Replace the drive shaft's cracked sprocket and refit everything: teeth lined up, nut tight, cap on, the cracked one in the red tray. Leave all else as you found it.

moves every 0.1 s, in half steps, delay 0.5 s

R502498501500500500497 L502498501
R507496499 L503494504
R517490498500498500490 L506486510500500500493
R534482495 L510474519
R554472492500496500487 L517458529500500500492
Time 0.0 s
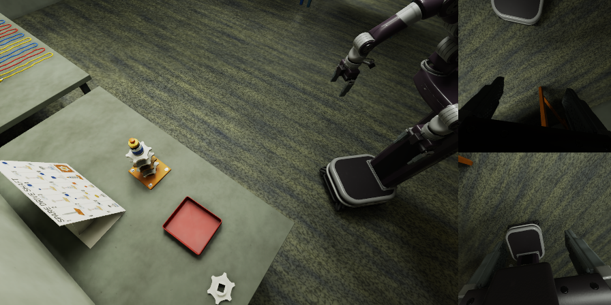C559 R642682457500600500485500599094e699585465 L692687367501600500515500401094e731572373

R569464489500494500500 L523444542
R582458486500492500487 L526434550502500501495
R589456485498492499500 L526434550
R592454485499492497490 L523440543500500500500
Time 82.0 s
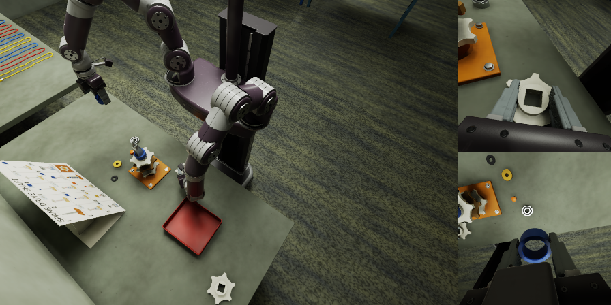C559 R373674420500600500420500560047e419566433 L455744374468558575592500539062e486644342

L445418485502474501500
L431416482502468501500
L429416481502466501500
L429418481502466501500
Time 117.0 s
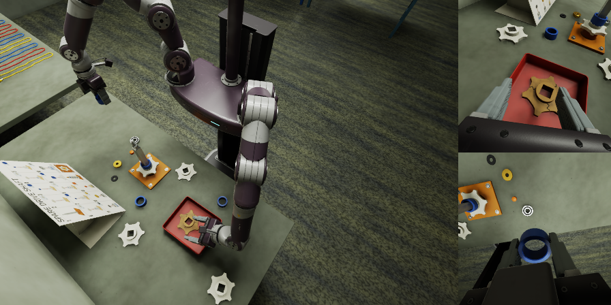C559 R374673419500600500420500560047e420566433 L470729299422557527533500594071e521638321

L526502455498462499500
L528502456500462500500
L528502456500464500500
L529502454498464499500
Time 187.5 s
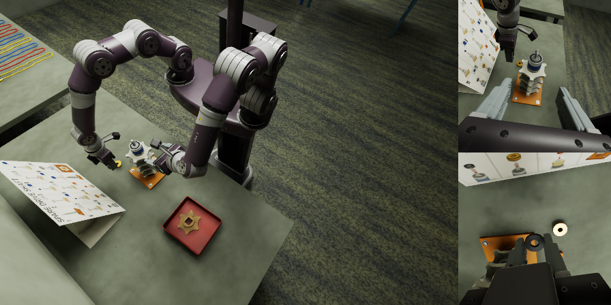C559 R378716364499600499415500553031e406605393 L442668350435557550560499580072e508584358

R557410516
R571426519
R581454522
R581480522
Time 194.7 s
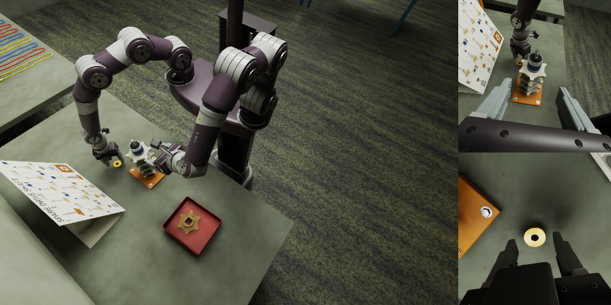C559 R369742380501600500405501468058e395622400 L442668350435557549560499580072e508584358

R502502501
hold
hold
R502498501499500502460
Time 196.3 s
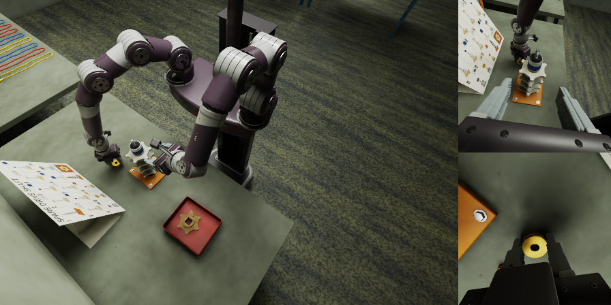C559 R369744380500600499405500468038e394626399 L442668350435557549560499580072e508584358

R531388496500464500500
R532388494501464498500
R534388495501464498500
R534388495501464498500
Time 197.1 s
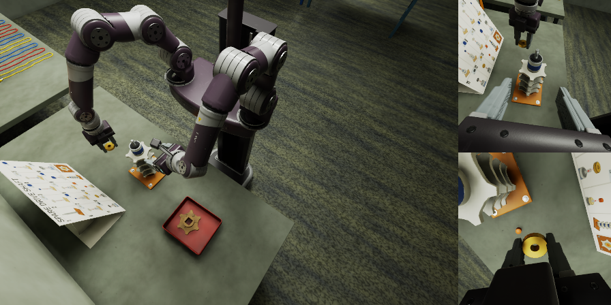C559 R379701378499600500427499432038e409589404 L442668350435557550560499580072e508584358

R594478484501466498500
R592492485499470497500
R572498488498478499500
R547498493498486499500
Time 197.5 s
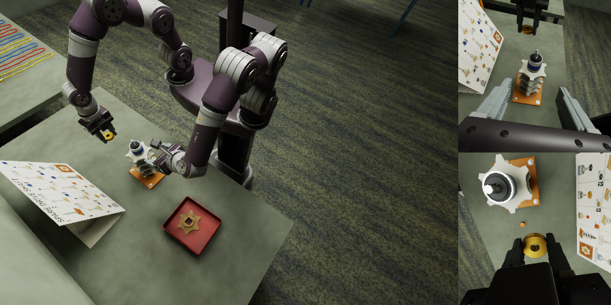C559 R388681377499600500446500416038e421574410 L442668350435557550560499580072e508584358

R522498498
R506498501501498498500
hold
R502498501
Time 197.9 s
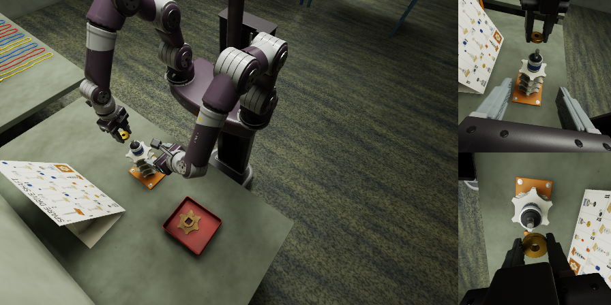C559 R405677374499600500466500406038e432569412 L442668350435557550560499580072e508584357

hold
R502506501
R501514503499500502500
R499516502
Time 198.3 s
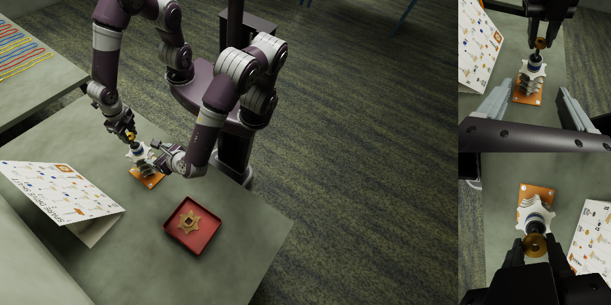C559 R411677373500600500472500404038e435568412 L442668350435557549560499580072e508584357

R499514502
R501512503
R502510501
hold
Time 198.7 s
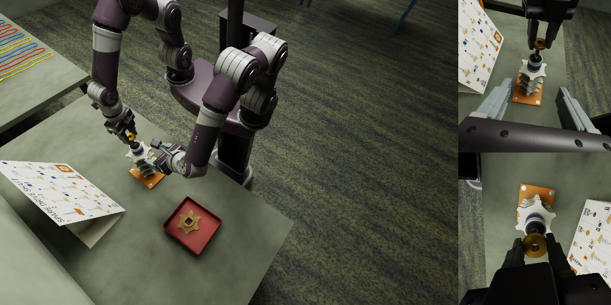C559 R411677373500600500472500404038e435568412 L442668350435557549560500580072e508584358

hold
hold
R501506503
R501514503
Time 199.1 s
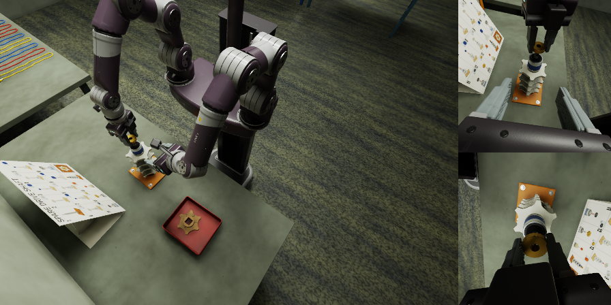C559 R411681373499600500472500404038e434570410 L442668350435557549560499580072e508584357

R502516501
R502512501
R501506503
R501502503
R501502503
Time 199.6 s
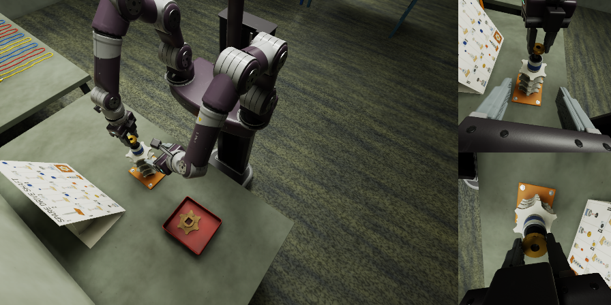C559 R411682373499600500472500404038e433570409 L442668350435557549560499580072e508584357

R501502503
hold
hold
R501502503500544500500
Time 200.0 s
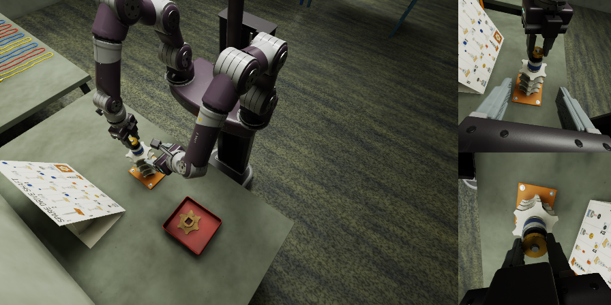C559 R411686373500600500472500404038e432572408 L442668349435557549560499580072e508584357

R501502503500586500500
R501502503500606500500
R501502503500608500500
R501502503500608500500
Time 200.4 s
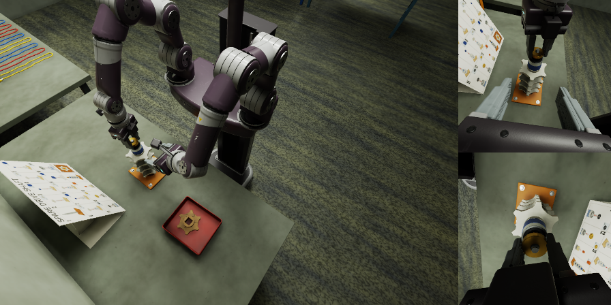C559 R411686373499600500472500404038e432572407 L442668349435557549560499580072e508584357

R501502503500608500500
R501502503500610500500
R501502503500610500500
R501502503500608500500
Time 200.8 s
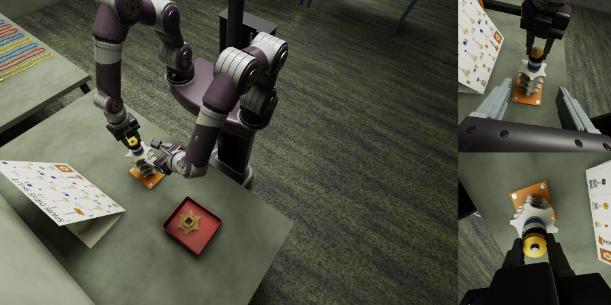C559 R411686373499600500423499436038e432572407 L442668350435557549560500580072e508584357

R501502503500608500500
R499504502500608500500
R499504502500608500500
R499504502500610500500
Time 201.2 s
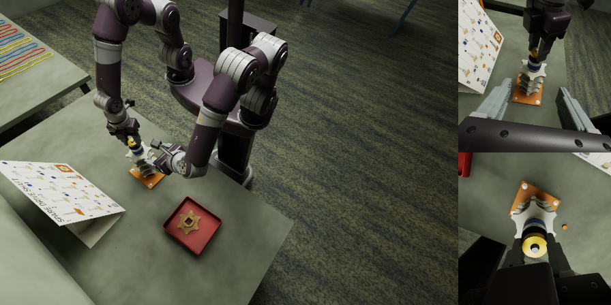C559 R411686373500600500400500499038e432572407 L442668349435557549560499580072e508584357

R499504502500610500500
R499504502502608501500
R499504502502608501500
R501504503499608502500
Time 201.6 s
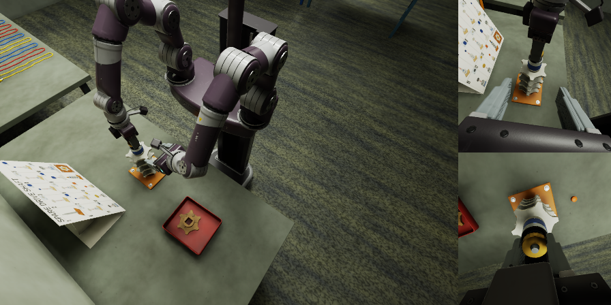C559 R411686373500600500436500576038e432572407 L442668350435557549560500580072e508584357

R501504503499608502500
R501504503500608500500
R501504503500610500500
R501504503500610500500
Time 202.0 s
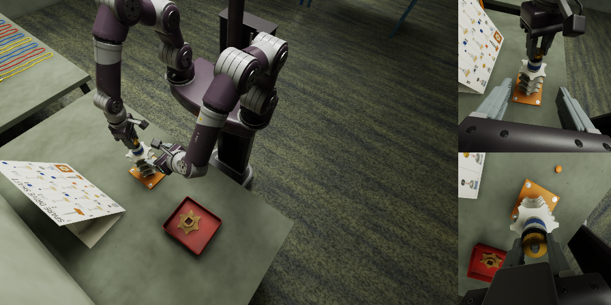C559 R411686373500600500509500600038e432572407 L442668350435557549560500580072e508584357

R501504503499608502500
R501504503499608502500
R501504503500602500500
R501504503500566500500
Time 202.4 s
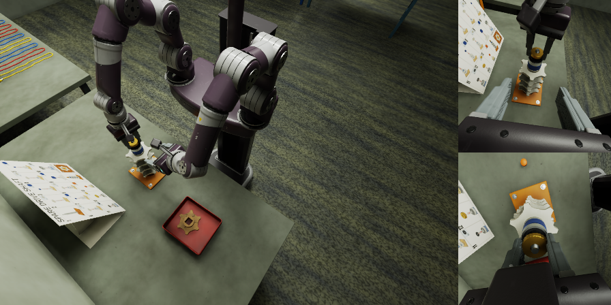C559 R411686373500600500576500565037e432573407 L442668350435557549560500580072e508584357

hold
hold
hold
R501504503500502500512
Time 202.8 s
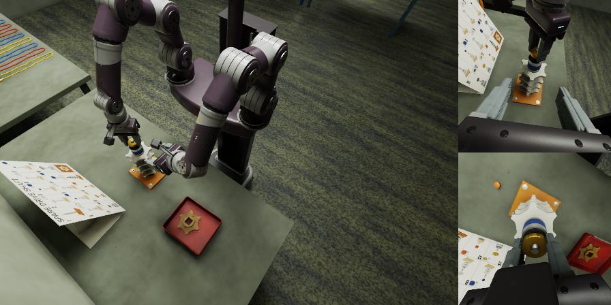C559 R411686373500600500600500492037e432573407 L442668350435557549560499580072e508584357

hold
R499502502
hold
R503498504499476502500
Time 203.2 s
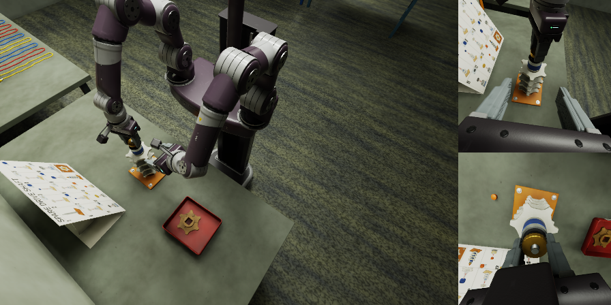C559 R411686373500600500596500473037e432573407 L442668350435557549560500580072e508584357

R504498502500432500500
R502498501500398500500
R500498500500388500500
R501498503500388500500
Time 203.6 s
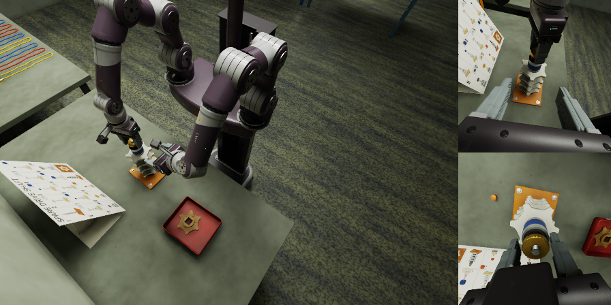C559 R410687373500600500596500472049e432573407 L442668349435557549560499580072e508584357

R501498503500388500500
R501498503500388500500
R502498501500388500500
R502498501500388500500
